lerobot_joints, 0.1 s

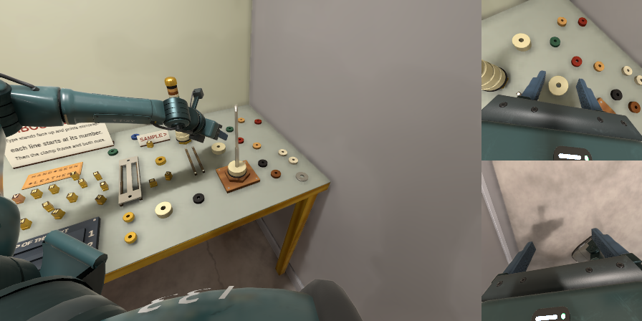R joints 2 21 -128 21 12 2 -121, -32 -372 320, -19 -5 -98, -81 58 13, 110. L joints 103 61 -119 102 -127 37 56, 592 311 897, 71 -9 -70, -13 -99 0, 61. Torso joints 339. Base. Head 21 42. Camera 107 30 1274, 69 27 -67, 36 -93 0
{"right_j1.pos": 2.4, "right_j2.pos": 20.8, "right_j3.pos": -128.3, "right_j4.pos": 20.7, "right_j5.pos": 11.6, "right_j6.pos": 1.7, "right_j7.pos": -120.7, "right_grip.pos": 100, "left_j1.pos": 102.6, "left_j2.pos": 61.4, "left_j3.pos": -119.3, "left_j4.pos": 102.3, "left_j5.pos": -126.6, "left_j6.pos": 36.9, "left_j7.pos": 56.2, "left_grip.pos": 55, "t1.pos": 339.4, "forward.pos": 0.0, "left.pos": 0.0, "turn_left.pos": 0.0, "pan.pos": 21.4, "tilt.pos": 42.0}

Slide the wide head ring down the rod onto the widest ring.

{"right_j1.pos": 2.3, "right_j2.pos": 20.8, "right_j3.pos": -128.2, "right_j4.pos": 20.6, "right_j5.pos": 11.5, "right_j6.pos": 1.8, "right_j7.pos": -120.8, "right_grip.pos": 100, "left_j1.pos": 99.0, "left_j2.pos": 60.0, "left_j3.pos": -118.7, "left_j4.pos": 100.4, "left_j5.pos": -130.1, "left_j6.pos": 35.2, "left_j7.pos": 58.8, "left_grip.pos": 55, "t1.pos": 339.4, "forward.pos": -0.2, "left.pos": -0.1, "turn_left.pos": 0.0, "pan.pos": 21.3, "tilt.pos": 41.9}
